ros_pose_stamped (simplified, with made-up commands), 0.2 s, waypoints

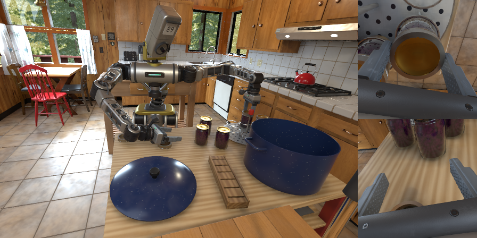R 459 102 72, -41 88 -26, 91 42 0, 88. L 249 572 107, 0 -1 -100, -100 -4 0, 70. Base. Camera 1197 34 482, -91 11 -41, 10 99 5
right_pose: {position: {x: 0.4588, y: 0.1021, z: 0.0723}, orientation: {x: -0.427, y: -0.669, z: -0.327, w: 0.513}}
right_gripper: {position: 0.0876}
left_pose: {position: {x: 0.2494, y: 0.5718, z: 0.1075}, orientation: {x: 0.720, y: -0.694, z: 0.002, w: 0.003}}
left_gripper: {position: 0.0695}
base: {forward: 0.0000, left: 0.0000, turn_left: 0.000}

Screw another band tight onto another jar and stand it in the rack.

right_pose: {position: {x: 0.4588, y: 0.1020, z: 0.0722}, orientation: {x: -0.427, y: -0.669, z: -0.327, w: 0.513}}
left_pose: {position: {x: 0.2493, y: 0.5717, z: 0.1072}, orientation: {x: 0.720, y: -0.694, z: 0.002, w: 0.003}}
left_gripper: {position: 0.0576}
